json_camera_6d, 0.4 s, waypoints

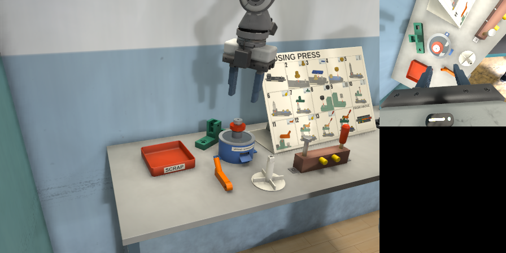R 131 -81 694, -4 86 51, 81 33 -48, 51. Camera 408, 0 -91 -40
{"arm": {"position": [0.131, -0.081, 0.694], "rotation": [0.581, -0.392, 0.714, 0.813, 0.326, -0.483], "gripper": 0.051}}

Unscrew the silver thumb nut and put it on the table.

{"arm": {"position": [0.134, -0.060, 0.765], "rotation": [0.867, -0.204, 0.455, 0.499, 0.358, -0.790], "gripper": 0.051}}
